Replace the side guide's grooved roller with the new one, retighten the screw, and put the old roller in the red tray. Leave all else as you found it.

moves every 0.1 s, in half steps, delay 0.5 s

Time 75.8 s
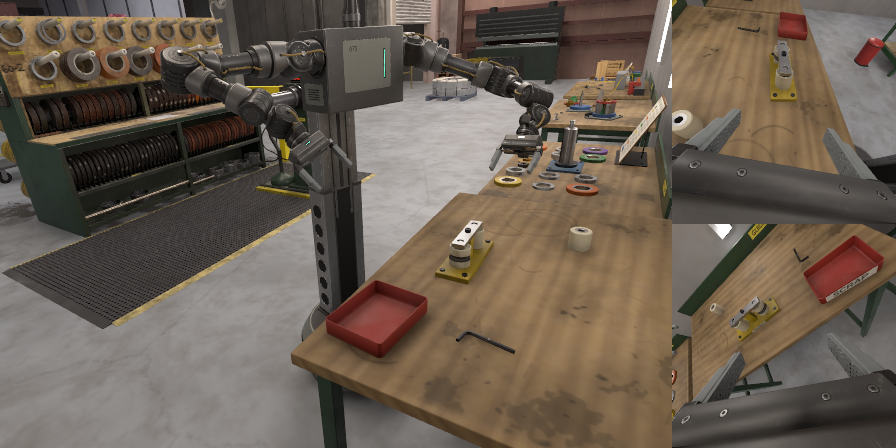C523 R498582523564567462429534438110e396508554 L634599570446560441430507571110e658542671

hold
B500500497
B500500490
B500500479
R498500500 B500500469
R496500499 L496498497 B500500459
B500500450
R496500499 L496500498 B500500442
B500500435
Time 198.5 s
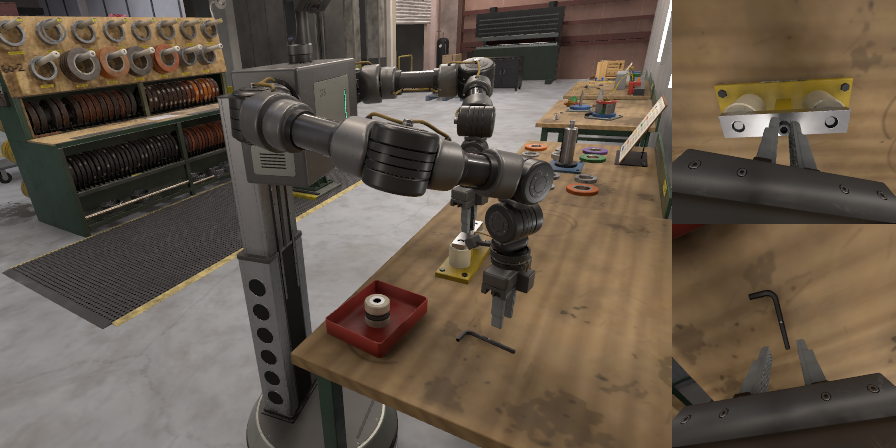C523 R579630422500600500569500572034e526539403 L587623513500600500576500566015e602529566

L500500500500620500500
L500500500500620500500
L500500500500620500500e494474489
L500500500500620500500
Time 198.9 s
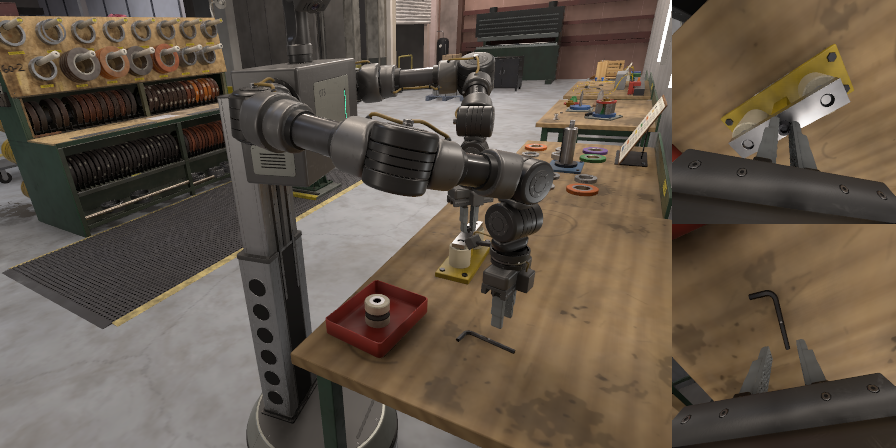C523 R579630422500600500569500572034e526539403 L587623513500600500599500510015e601525565

L500500500500620500500
L500500500500622500500
L500500500500620500500e489474482
L500500500500620500500
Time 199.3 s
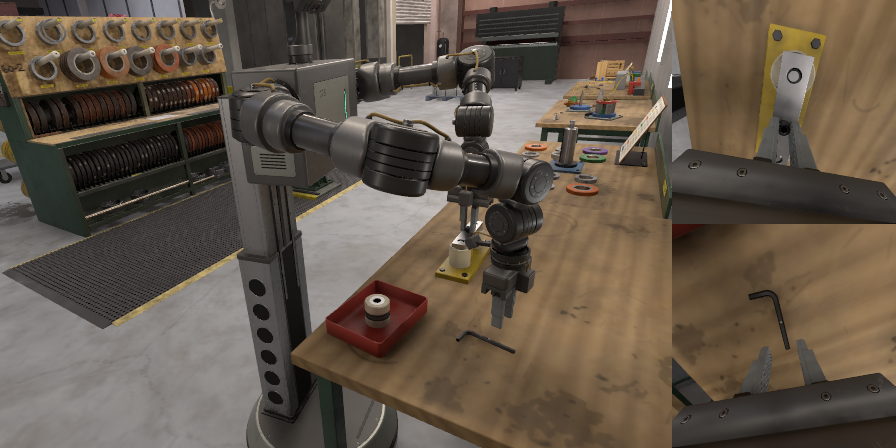C523 R579630422500600500569500572034e526539403 L587623513500600500575500434015e601521563

L500500500500620500500e495486493
L500500500500620500500
L500500500500620500500e500498500
L500500500500622500500e501504501
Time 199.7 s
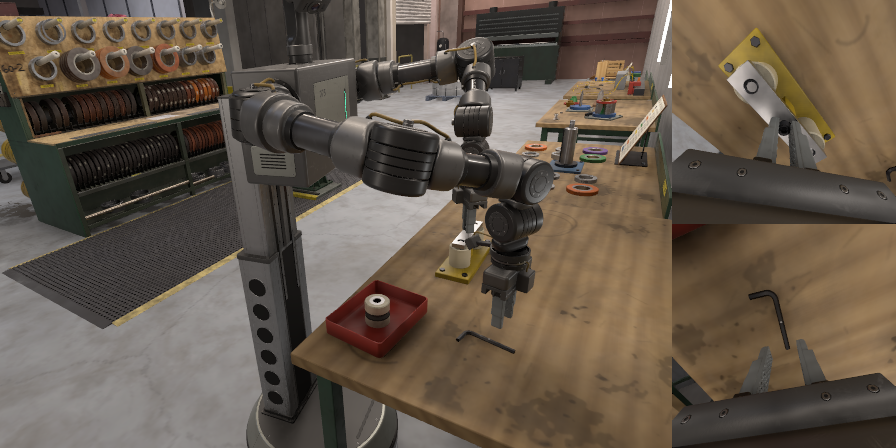C523 R579630422500600500569500572034e526539403 L587623513500600500500500400015e599517561

L500500500500620500500
L501500501500620500500e500502500
L501500501500620500500
L501500501500620500500e503504506
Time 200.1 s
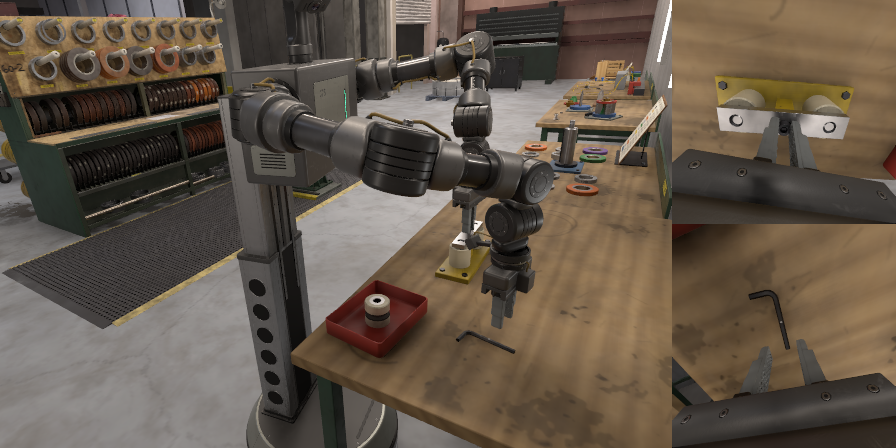C523 R579630422500600500569500572034e526539403 L587623513500600500427500432015e598513559

L501500501500620500500e501504501
L501500501500620500500
L501500501500620500500e500502500
L501500501500622500500
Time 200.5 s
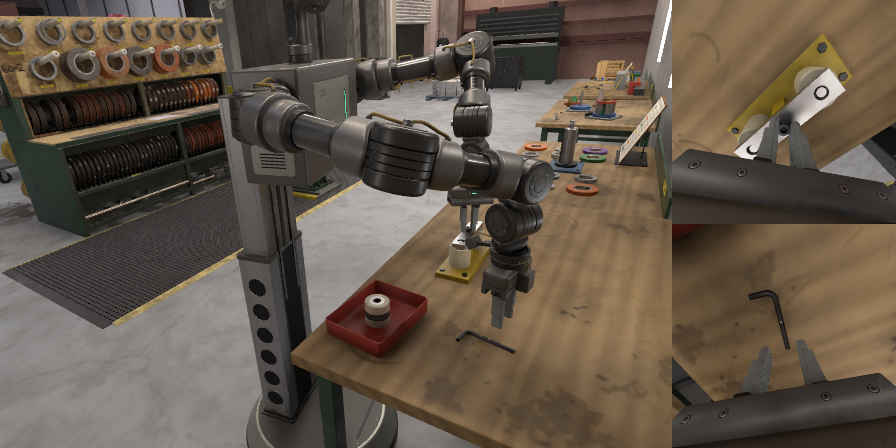C523 R579630422500600500569500572034e526539403 L587623513500600500400500499015e598513559

L501500501500612500500
L501500501500582500500
L501500501500544500512
L501500501500520500500
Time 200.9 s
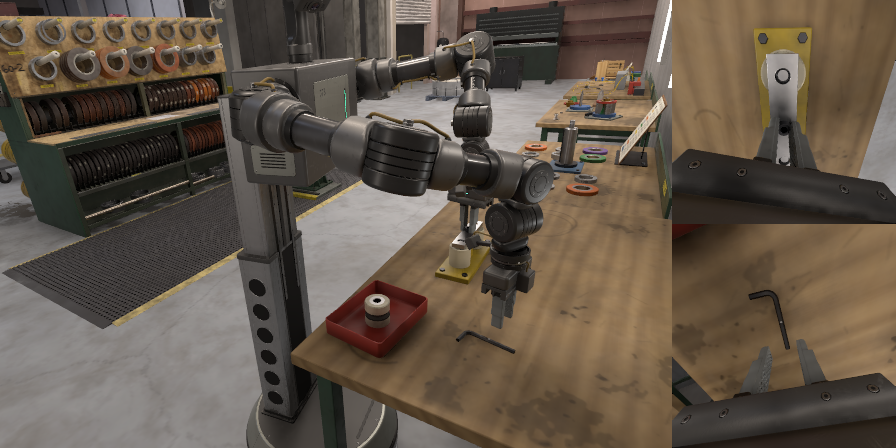C523 R579630422500600500569500572034e526539403 L587623513500600500440500580015e598513559

hold
hold
L497500500500500500500
hold
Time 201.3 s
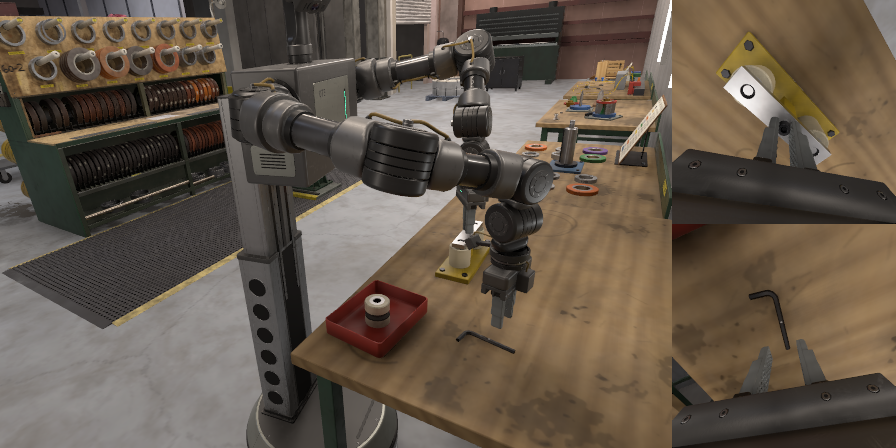C523 R579630422500600500569500572034e526539403 L587623513500600500503500600015e597512558

hold
L500500500
hold
hold
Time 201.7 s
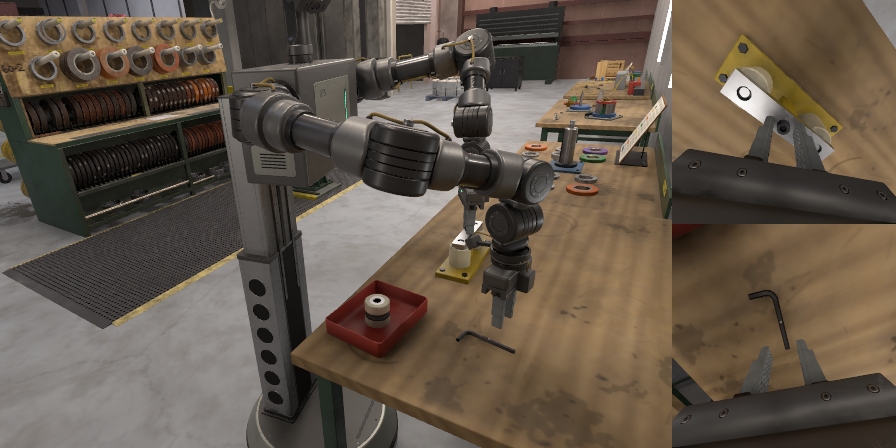C523 R579630422500600500569500572034e526539403 L587623513500600500508500600027e597511558

R499524501500500500497 L500500500500454500500
R499546501500500500494 L500498500500408500500
R497560500 L500500500500382500500
R500554500500500500490 L500500500500380500500
R499546501 L500500500501382499500
R499536501 L500500500501382499500e506518508
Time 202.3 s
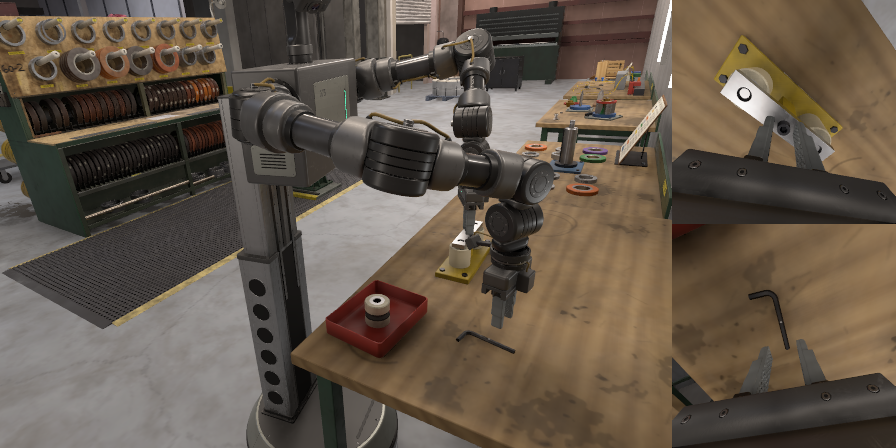C523 R579630422500600500569500572034e526539403 L587623513500600500508500600027e597512558

R500524500 L500500500500380500500
R499516499 L499500501500380500500
R501508501 L499500501500380500500
R501504501499500499476 L500500500500380500500
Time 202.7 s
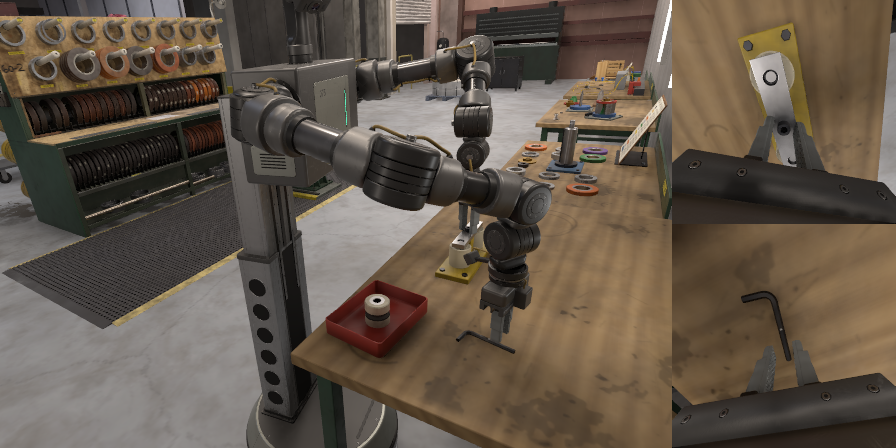C523 R578640422500600500569500572024e526546405 L587623513500600500441500580027e599516561

L500500500500380500500e505516510
L501500499501380499500
L501500499501378499500
L500500500500380500500
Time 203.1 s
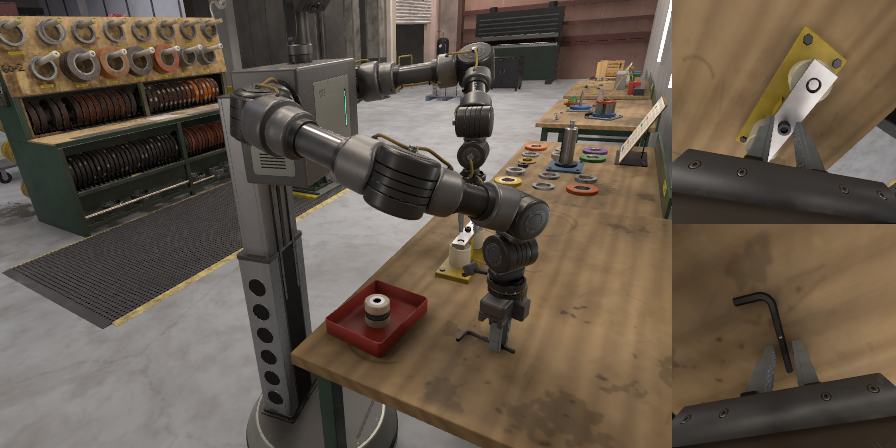C523 R578646422500600500569500572024e527549406 L587623513500600500401500511027e600521563

L500500500500380500500
Re500500500 L500500500500380500500e501506501
Re500498500 L501500499500380500500e500494497
L501500499500380500500
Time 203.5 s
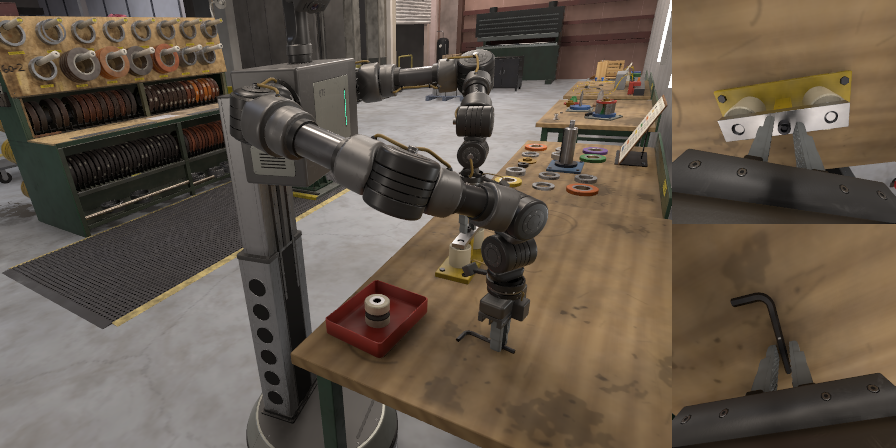C523 R579646422500600500569500572016e527550406 L587623513500600500419500442027e601525564

L500500497500380500500e500500500
Re501504501 L500500500500380500500e500494497
L500498500500382500500
Re497502500 L500498500500380500500e500500500
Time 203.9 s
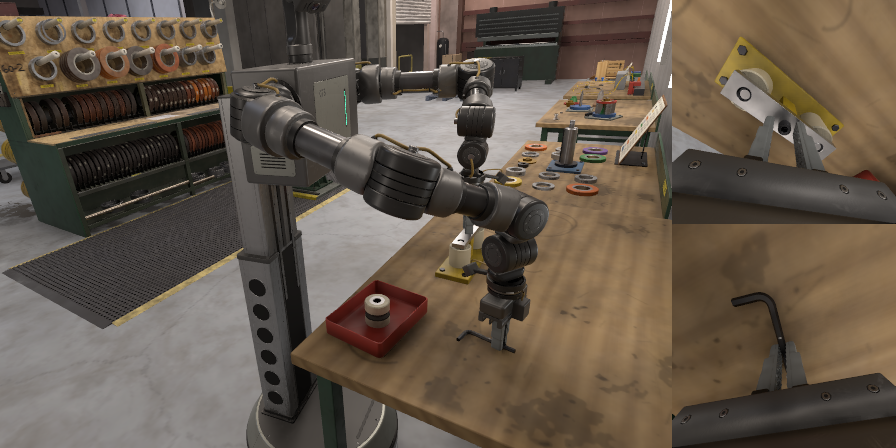C523 R579646422500600500569500572008e527549406 L587623513500600500489500401027e602529566

Re500504500 L500500500500380500500e500498497
L500500500500378500500
L500500497500380500500e500496497
L500500500501386501500e500494497
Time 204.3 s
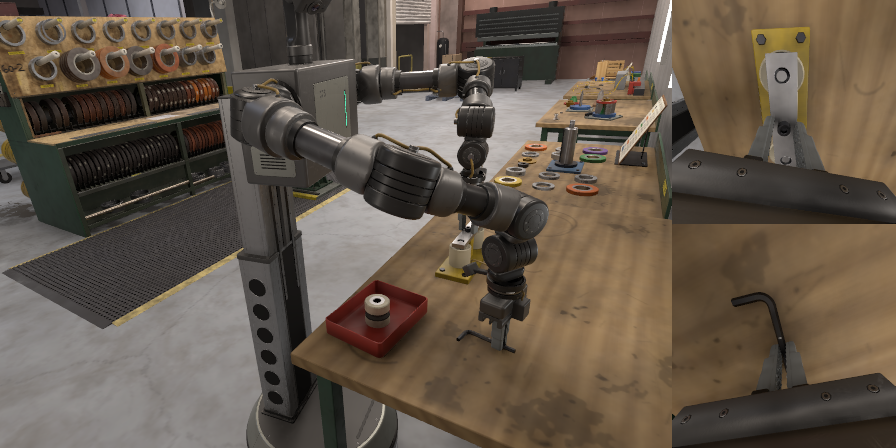C523 R579646422500600500569500572008e527549406 L587623513500600500566500425027e602528566

L501500499500420500500
L499500499500456500473
L501500499500480500500
L500500500
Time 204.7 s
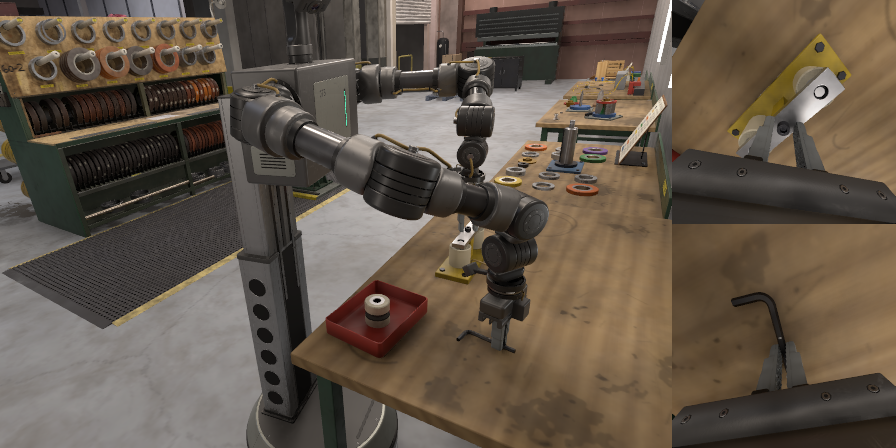C523 R579646422500600500569500572008e527550406 L587623513500600500600500509027e602529566

L500500500500496500500
hold
hold
hold
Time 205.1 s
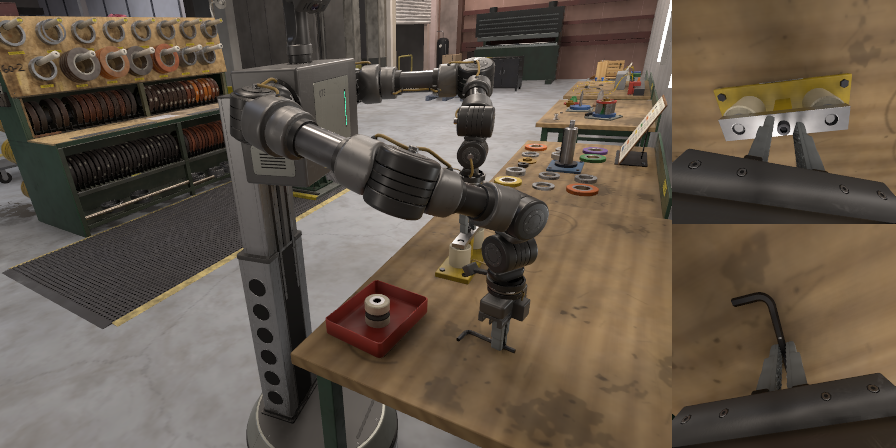C523 R579646422500600500569500572008e527549406 L587623513500600500579500561027e602529566

hold
R497486497 L500502500500548500500
R499468499 L500502500500594500500e497478492
R502440504504498498500 L500502500500618500500
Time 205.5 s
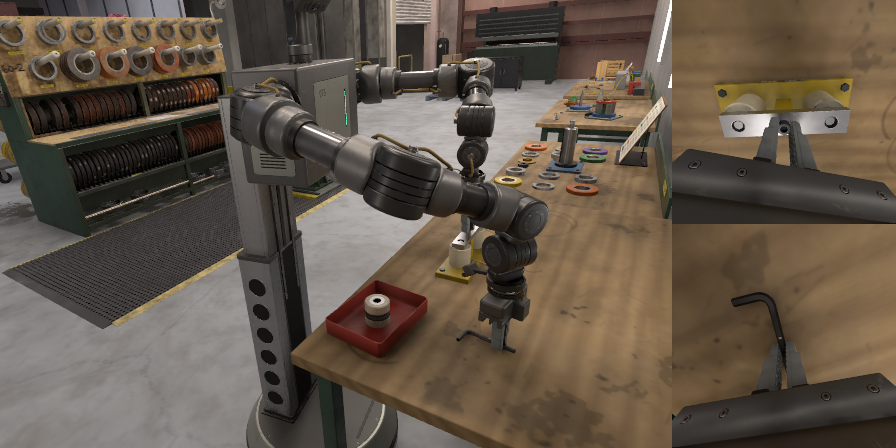C523 R579646422500600500569500572008e527549406 L587623513500600500575500566015e602529566

R503428514510498495500 L500502500500620500500
R508442529519494491500 L500502500500620500500
R512466543528492485500 L500502500500620500500e495476490
R515482552535490480500 L500502500500620500500
R515484552536492479500 L500502500500620500500
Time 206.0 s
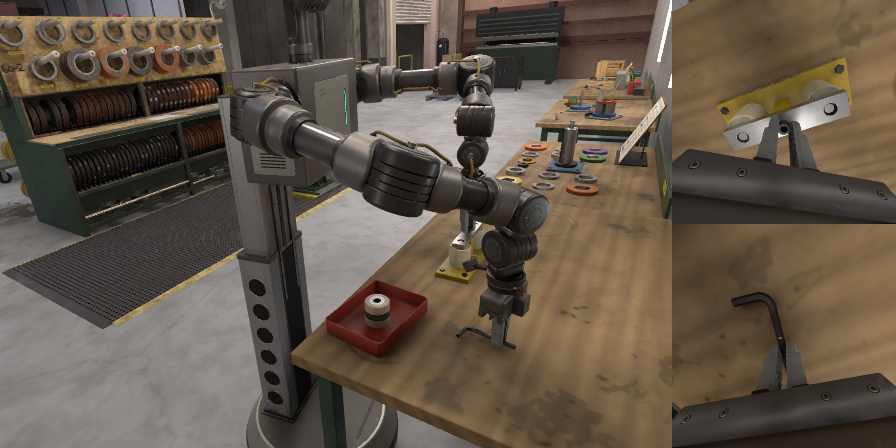C523 R579642422500600500569500572008e526548405 L587623513500600500595500531015e602527565

R515484552536490479500 L500502500500620500500
R516482553535490480500e465518479 L500502500500620500500e492474485
R513482553536490482500e470520483 L500502500500620500500
R513482553536492482500e470524486 L500502500500620500500
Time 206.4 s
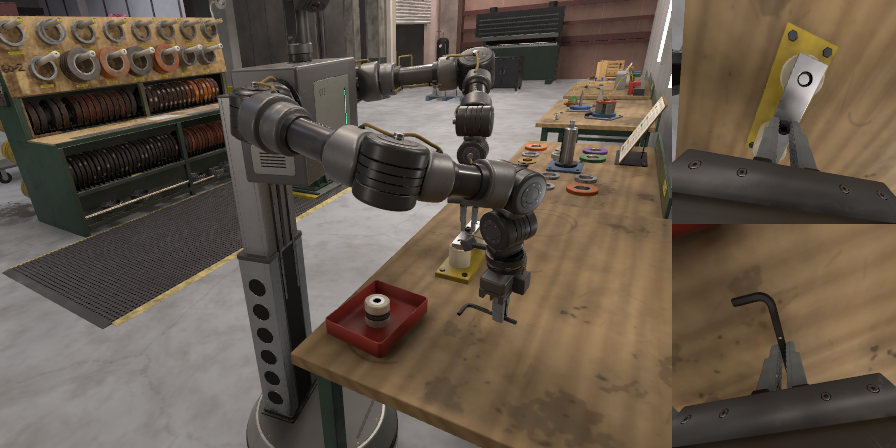C523 R580632429508599514565484574008e522543400 L587623513500600500587500450015e601523564

R513482550536492479500 L500502500501620499500
R515478552536490479500 L500502500501620499500
R512478552536490479500 L500502500500622500500e497494494
R512478552535490480500 L500502500500620500500
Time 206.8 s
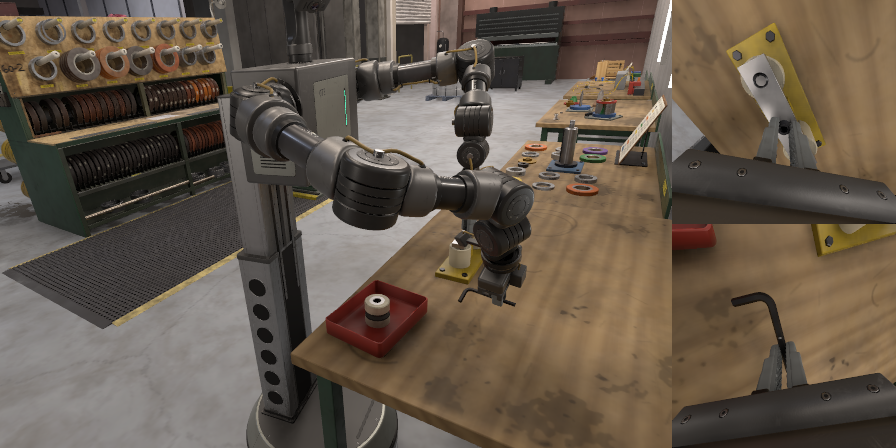C523 R583628439520590538556457571008e514547395 L587623513500600500521500402015e600518562

R512480552536490479500 L500502500500620500500e503508503
R511478551536490479500 L501502501500620500500
R509478549535492480500 L501502501500620500500e501508501
R512476549535492480500 L501502501500620500500e500504500
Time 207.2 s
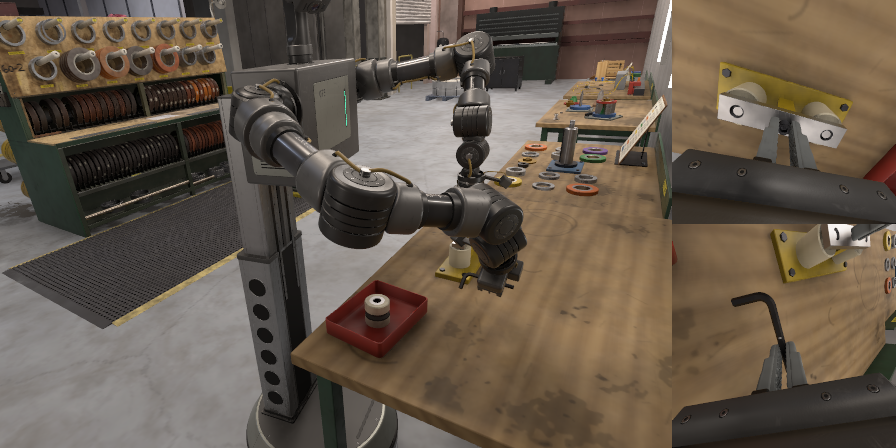C523 R586624450528575560544434561008e509553393 L587623513500600500442500418015e598513559

R510478548535490480500 L501502501500618500500
R510478548536490482500 L501502501500618500500e501506501
R509476549536490482500 L501502501500622500500
R510476548535492480500 L501502501500620500500e501506501
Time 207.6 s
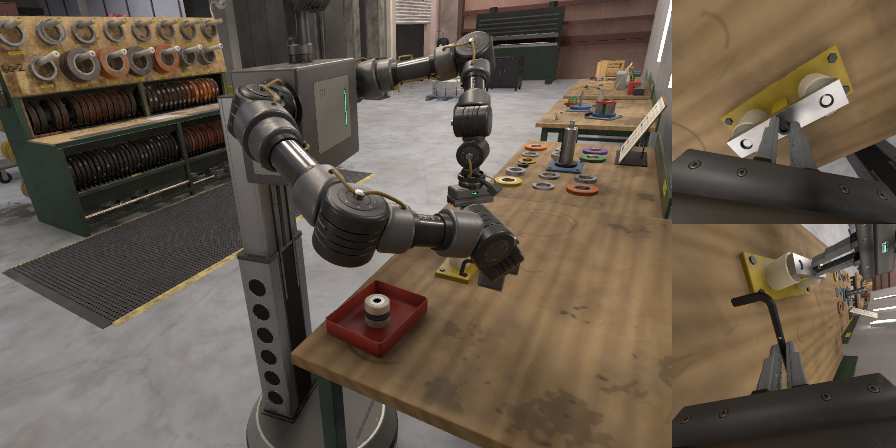C523 R588620460533553578530416545008e506561394 L587623513500600500401500489015e598513559

R509476546535492480500 L501502501500620500500
R507478542533492482500 L501502501500614500500
R504486528522494488500 L501502501501582499500
R502494513 L501502501501546499512
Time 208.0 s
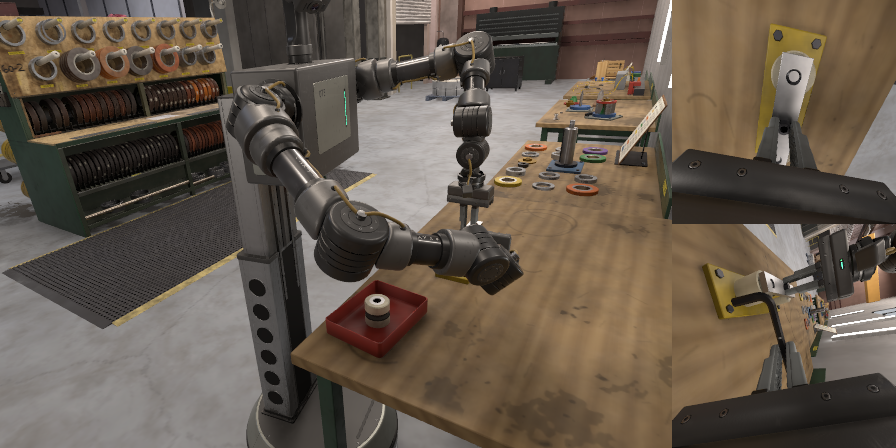C523 R590616469532531589517405527008e506569398 L587623513500600500418500558015e598513559

R501498501501500499500 L501502501500518500500
L501500501500508500500
hold
hold
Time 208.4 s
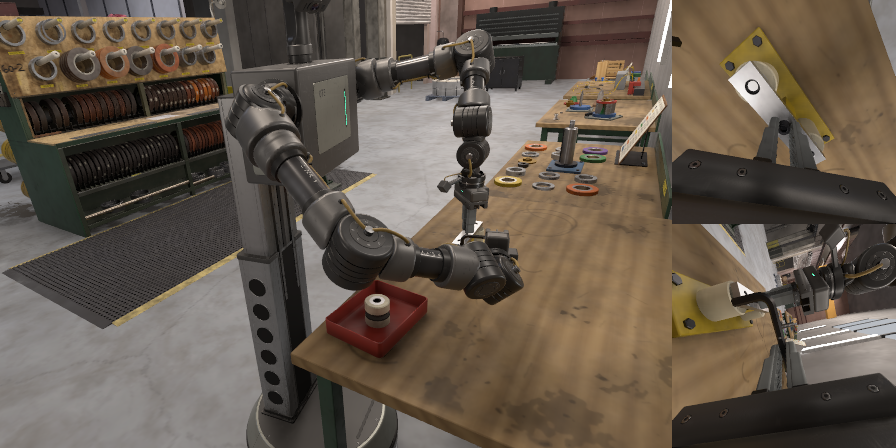C523 R592611478529502596501400502008e508578405 L587623513500600500495500600015e597512558

L499500499
hold
hold
hold
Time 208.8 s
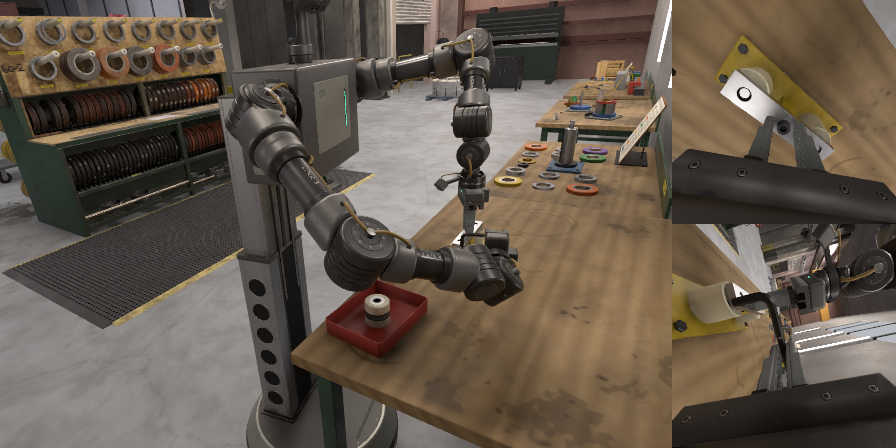C523 R592610479528500596500400500008e509580407 L587623513500600500509500600027e597511557

hold
L499500501500454500500
L499500501500408500500
L501500501500382500500
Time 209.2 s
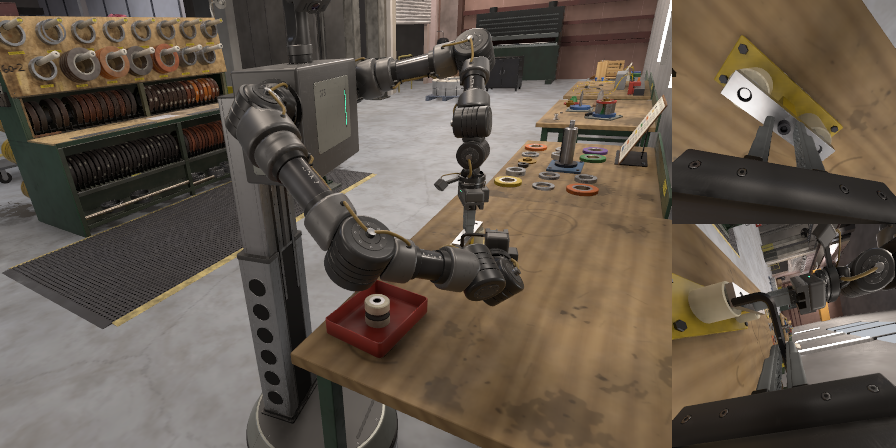C523 R592610479528500596500400500008e509580406 L587623513500600500509500600027e597511557

L500500500500380500500
L500500500500380500500
L500500500500378500500
L500498500501380499500
L499500501501382499500
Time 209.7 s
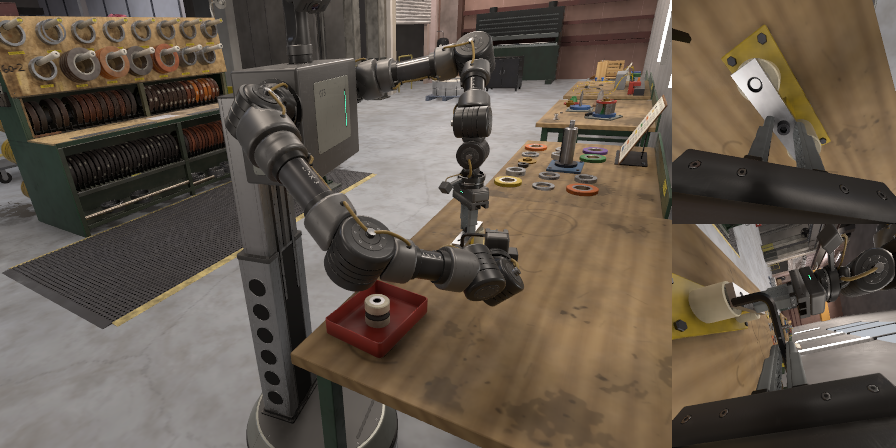C523 R592610479528500596500400500008e509580406 L587623513500600500469500595027e598513559

L499500501500380500500e505518510
L500500500500380500500
L500498500499380499500
L500500500500380500500
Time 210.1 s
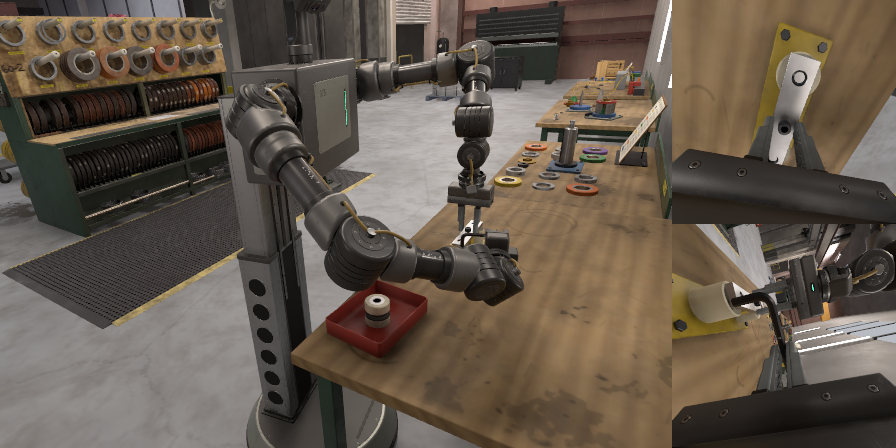C523 R592610479528500596500400500008e509580406 L587623513500600500409500541027e600519562

L499500501500380500500
L500500500500380500500
L500500500501382499500e503518503
Re500500500 L500500500500382500500e498496496
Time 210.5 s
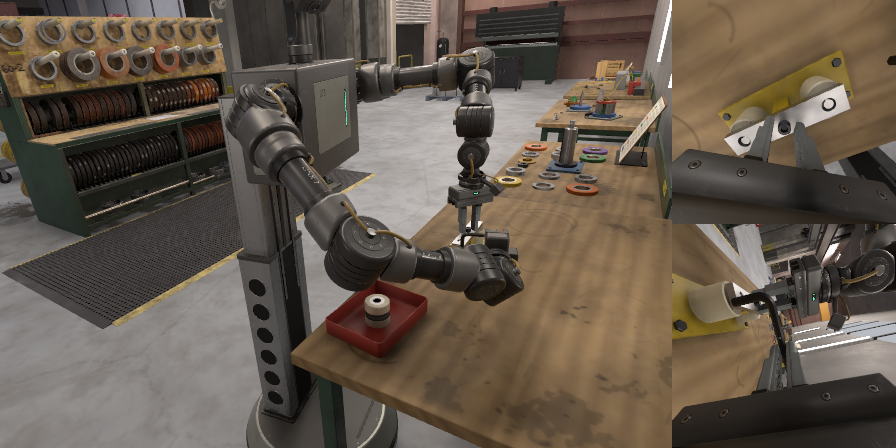C523 R592610479528500596500400500008e509580406 L587623513500600500408500460027e601523564

L499500499500380500500
Re500500500 L500498500500378500500e500504500
L500498500500378500500e500498500
L500500503500378500500e500494500
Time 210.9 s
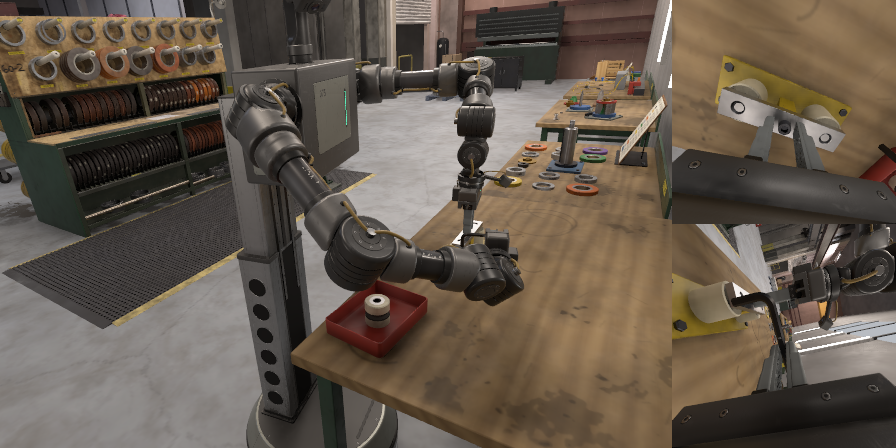C523 R592610479528500596500400500008e509580406 L587623513500600500469500405027e602528566

L499500501500380500500
L497500500500380500500e500500500
Re499504499 L500500500500380500500e500496497
L500498500500380500500e500496500
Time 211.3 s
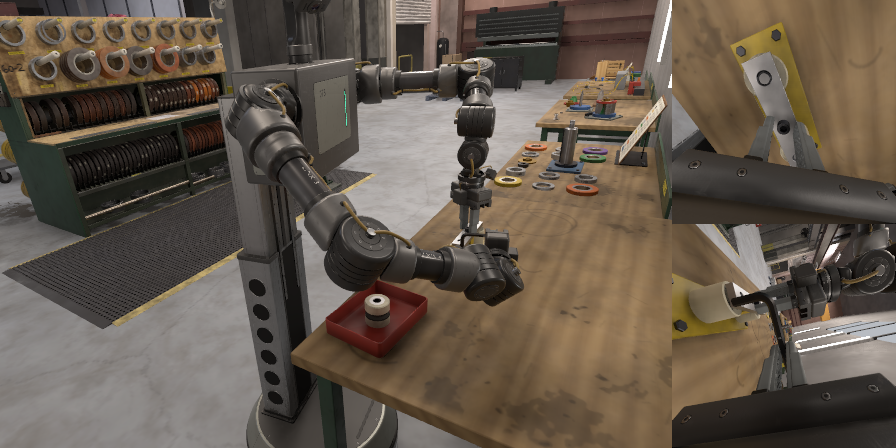C523 R592610479528500596500400500008e509580406 L587623513500600500549500413027e602529566

L500498500500380500500e500496500
L500500500500386500500
L500500500500418500500e500504500
L500500500500456500473
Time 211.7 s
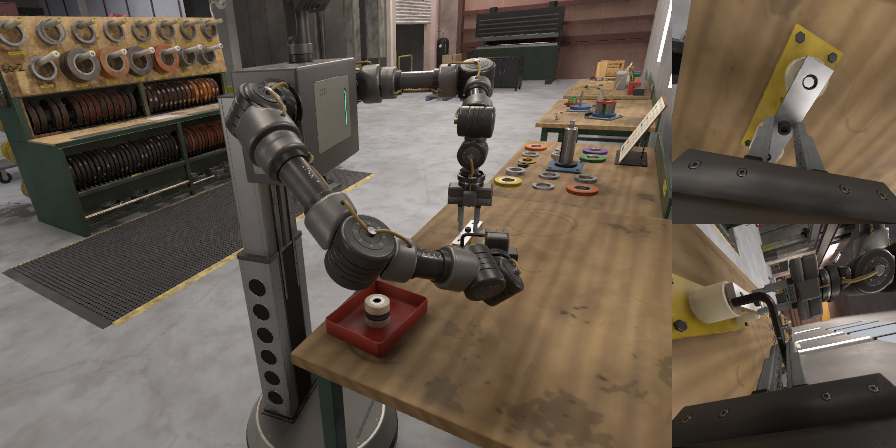C523 R592610479528500596500400500008e509579407 L587623513500600500595500468027e602529566

L499500501500482500500
R499502501 L499502501500492500500
L500498500500496500500
hold
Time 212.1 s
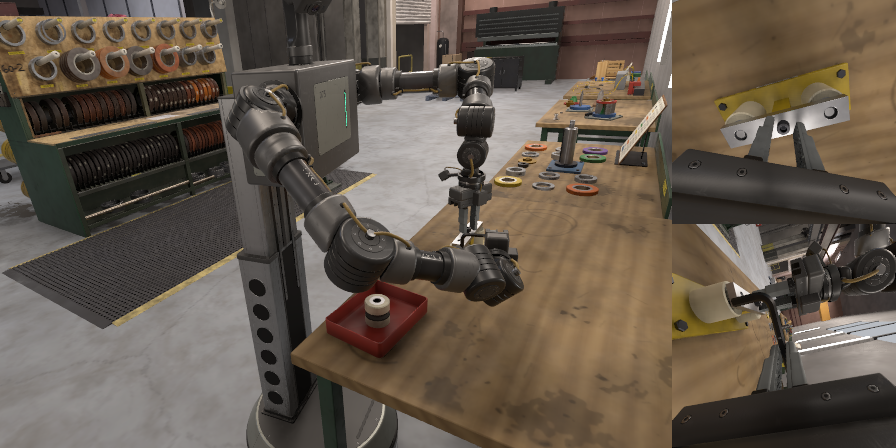C523 R592610479528500596500400500008e509580406 L587623513500600500584500554027e602529566

hold
hold
hold
L500500500500546500500
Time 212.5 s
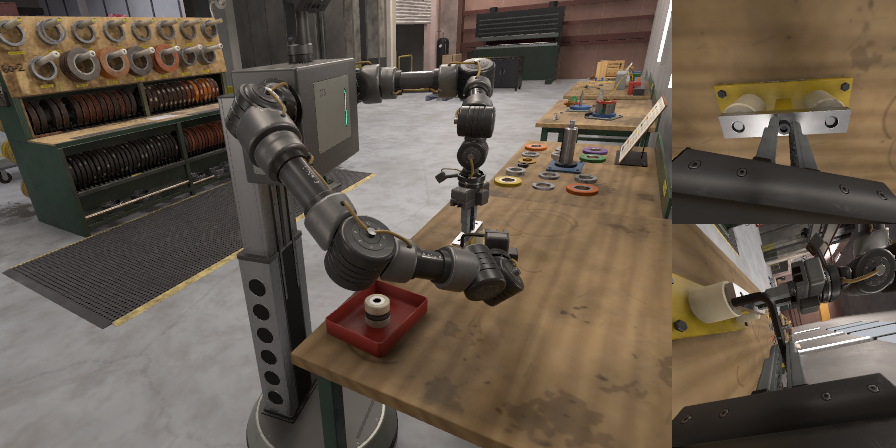C523 R592610479528500596500400500008e509580407 L587623513500600500576500565016e602529566

L500500500500594500500
L500500500500618500500e498472493
L500500500500618500500
L500500500500620500500
L500500500500620500500
L500500500500620500500e495474490
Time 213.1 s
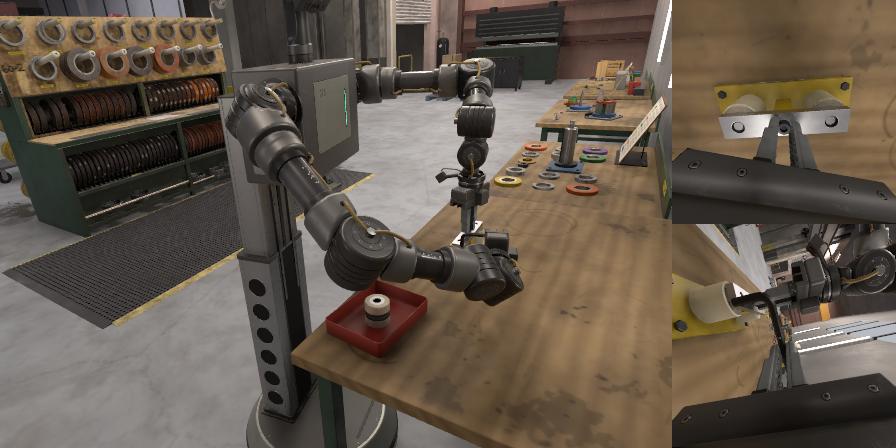C523 R592610479528500596500400500008e509580407 L587623513500600500581500558015e602529566

L500500500500620500500
L500500500500622500500
L500500500500622500500
L500500500500620500500e492474488
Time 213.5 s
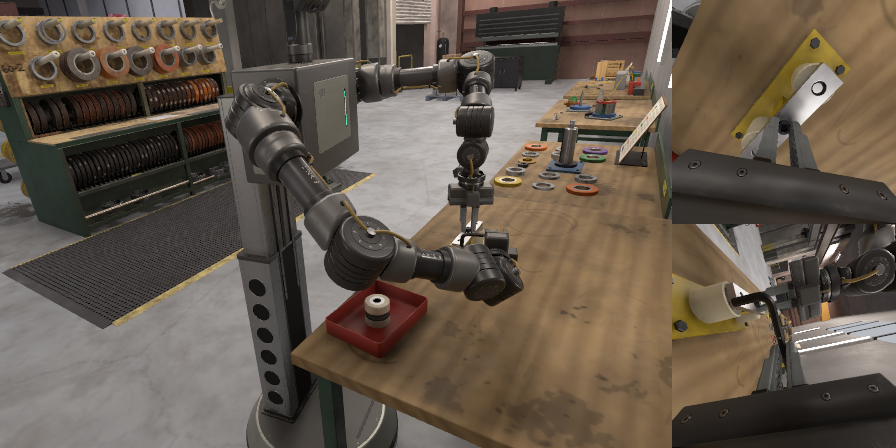C523 R592610479528500596500400500008e509580407 L587623513500600500598500480015e601524564

L500500500500620500500
L500500500500620500500
L500500500500620500500e491476486
L500500500500620500500e495486493
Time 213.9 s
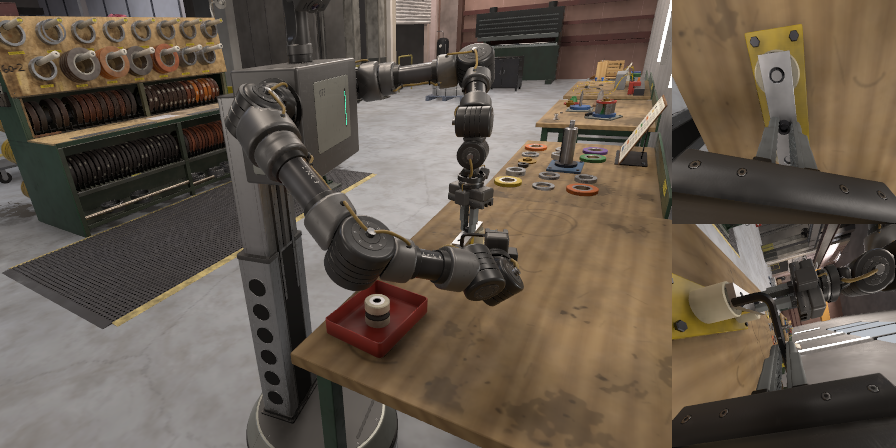C523 R592610479528500596500400500008e509580407 L587623513500600500550500413015e600520562

L500500500500618500500
L500500500500620500500e501504501
L501500501500620500500e501506501
L501500501500620500500
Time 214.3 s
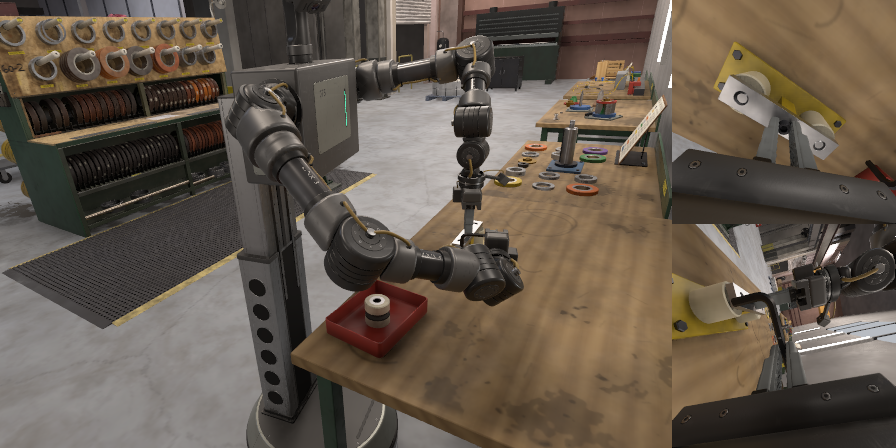C523 R592610479528500596500400500008e509580407 L587623513500600500470500405015e599515560

L501500501500620500500e500500500
L501500501500620500500
L501500501500618500500e503504506
L501500501500622500500
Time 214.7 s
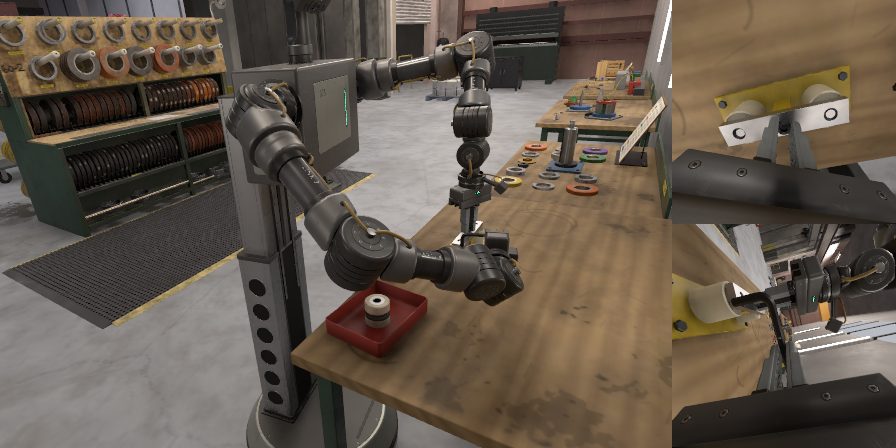C523 R592610479528500596500400500008e509580407 L587623513500600500409500458015e598513559

L501500501500622500500e500498500
L501500501500620500500e500500500
L501500501500612500500
L501500501500582500500
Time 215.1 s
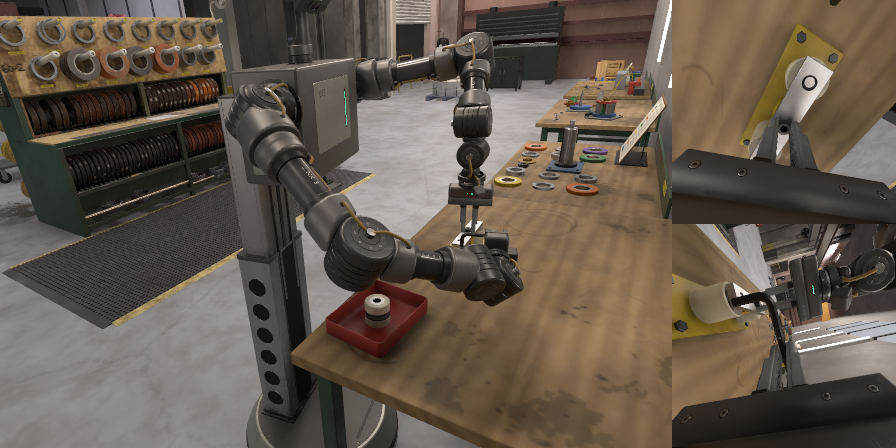C523 R592610479528500596500400500008e509580407 L587623513500600500404500530015e598513559

L501500501500544500512
L500500500500520500500
L500498500500508500500
hold
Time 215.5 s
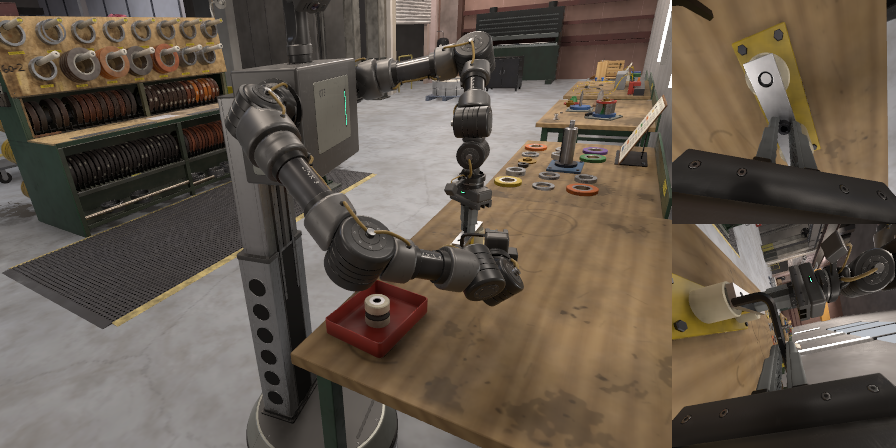C523 R592610479528500596500400500008e509580407 L587623513500600500468500595015e598513559

hold
L499500501500500500500
hold
hold
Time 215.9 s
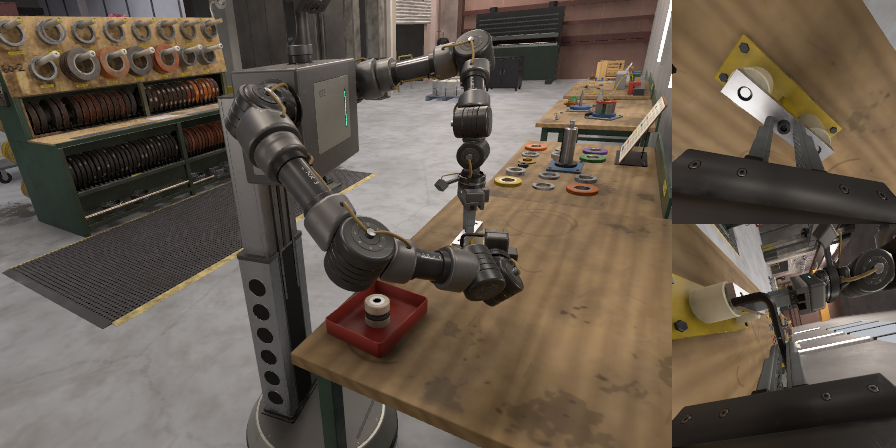C523 R592610479528500596500400500008e509580407 L587623513500600500507500600027e597512558

L500500500
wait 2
L500500500500454500500
L500500500500408500500
L500500500500382500500
